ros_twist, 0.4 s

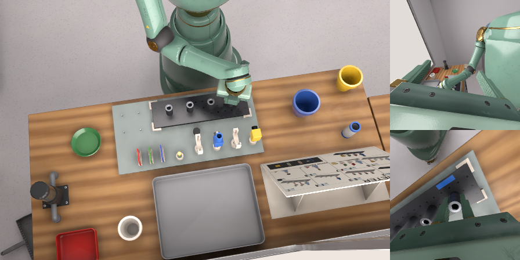R 434 -140 57, 0 0 -100, 69 73 0, 25. L 381 104 523, -26 -96 -7, -87 26 -42, 110. Base. Camera 794 -537 1367, -25 17 -96, 54 84 1

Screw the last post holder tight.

right_twist: {linear: {x: 0.000, y: -0.001, z: 0.000}, angular: {x: 0.01, y: 0.00, z: -0.24}}
right_gripper: {position: 0.000}
left_twist: {linear: {x: 0.000, y: 0.000, z: 0.000}, angular: {x: 0.00, y: 0.00, z: 0.00}}
left_gripper: {position: 0.110}
cmd_vel: {linear: {x: 0.000, y: 0.000}, angular: {z: 0.000}}
